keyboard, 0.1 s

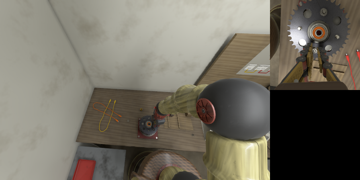R 158 838 262, 0 100 0, -16 0 99, 11. Base. Camera 976, 0 82 57, 100 0 0

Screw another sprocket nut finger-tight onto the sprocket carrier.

> w1 e9 z15
